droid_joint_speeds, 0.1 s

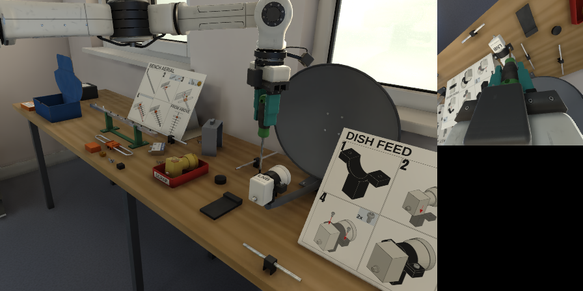R joints 14 89 83 50 -85 -95 145, 805 -429 292, 0 0 -100, 47 88 0, 33. Torso joints 393. Base. Camera 169 -772 526, 74 55 -39, 61 -79 2

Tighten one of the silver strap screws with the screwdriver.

[0.01, 0.05, -0.13, -0.01, 0.06, -0.12, -1.32, 1.00, 0.001, 0.000, 0.000, 0.00]
